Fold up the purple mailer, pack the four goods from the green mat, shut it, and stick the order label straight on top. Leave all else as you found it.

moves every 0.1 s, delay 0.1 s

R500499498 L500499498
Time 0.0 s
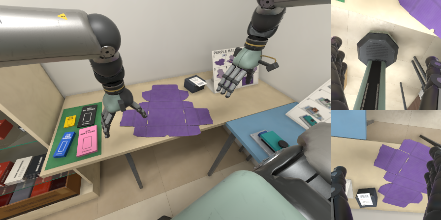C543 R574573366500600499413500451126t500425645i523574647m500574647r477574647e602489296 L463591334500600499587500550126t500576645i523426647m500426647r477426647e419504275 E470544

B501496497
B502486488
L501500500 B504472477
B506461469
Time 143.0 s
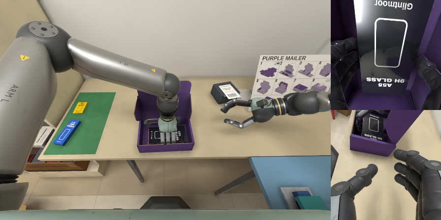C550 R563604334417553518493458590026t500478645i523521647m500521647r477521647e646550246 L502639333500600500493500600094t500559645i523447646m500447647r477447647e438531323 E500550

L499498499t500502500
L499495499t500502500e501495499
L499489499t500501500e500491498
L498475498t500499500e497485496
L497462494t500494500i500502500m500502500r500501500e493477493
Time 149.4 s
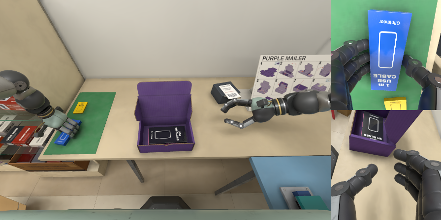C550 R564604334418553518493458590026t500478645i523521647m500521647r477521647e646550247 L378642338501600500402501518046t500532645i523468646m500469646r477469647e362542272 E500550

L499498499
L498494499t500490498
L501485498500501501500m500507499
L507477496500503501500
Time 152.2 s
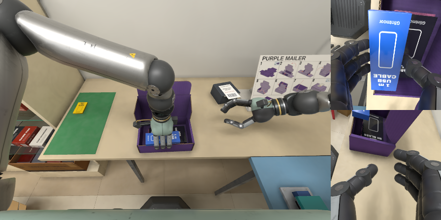C550 R563604334418553518493458590026t500478645i523521647m500521647r477521647e645550246 L500621324499600499493500600045t500532645i523469646m500469647r477470647e432519320 E500550

L508504523
L501501507
hold
hold
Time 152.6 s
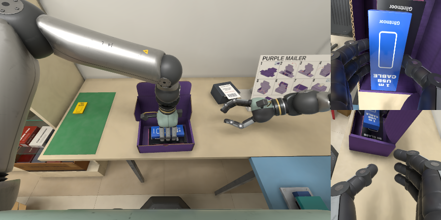C550 R563604334418553518493458590026t500478645i523521647m500521647r477521647e646550246 L502622327500600500493500600045t500532645i523469646m500469647r477470647e435521320 E500550

L499499499501500500500
hold
L499503504
L498510512
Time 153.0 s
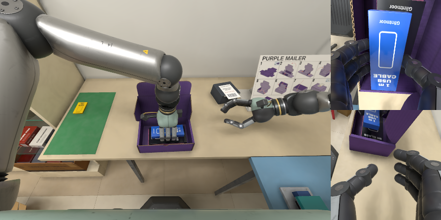C550 R563604334417553518493458590026t500478645i523521647m500521647r477521647e646550246 L502622328500600500493500600045t500532645i523469646m500469647r477470647e435521320 E500550

L498518514
L499525509
L499524503
L498518500
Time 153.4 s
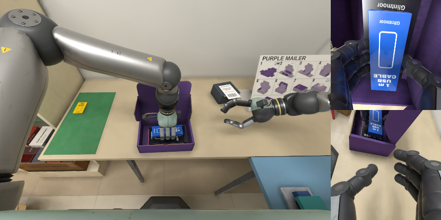C550 R563604334418553518493458591026t500478645i523521647m500521647r477521647e646550246 L501632333499600500493500600045t500532645i523469646m500469647r477470647e436527322 E500550

L499512499e503507502
L499509499e504504501
L499505499t500495499i500503499m500503499r500503499
Lt500499500i500501500m500500501r500500501
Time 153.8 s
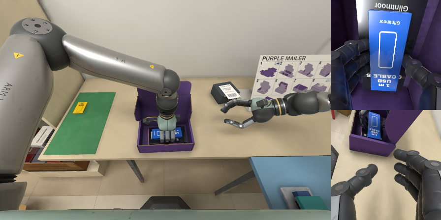C550 R563604334418553518493458590026t500478645i523521647m500521647r477521647e646550246 L501636333500600500493500600045t500532645i523469646m500470646r477470646e437529323 E500550

Lt500501500i500499500m500499500r500499500
hold
Lt500500499i500498500m500498500r500498500
Lt500501500i500498500m500498500r500498500
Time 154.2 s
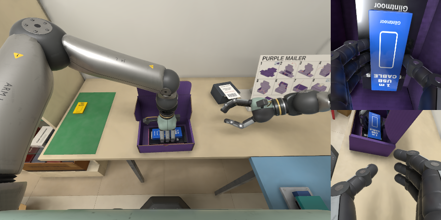C550 R563604334417553518493458590026t500478645i523521647m500521647r477521647e646550246 L501636333500600500493500600048t500535645i523468646m500469646r477469646e437529323 E500550

Lt500504499i500494500m500493500r500493500
Lt500505500i500493500m500492500r500492500
Lt500504500i500492500r500492500
Li500493501m500494501r500493501
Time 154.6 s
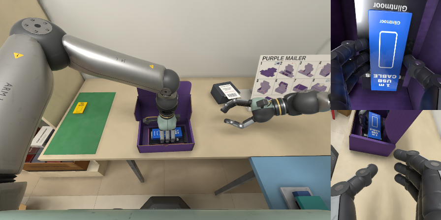C550 R563604334417553518493458590026t500478645i523521647m500521647r477521647e646550246 L501636333500600500493500600057t500538645i523464646m500464646r477464646e437529323 E500550

L499499498t500501500m500495501
L499495497
L499485497t500503500i500494500m500494500r500494500
L499469496i500499500m500498500r500498500
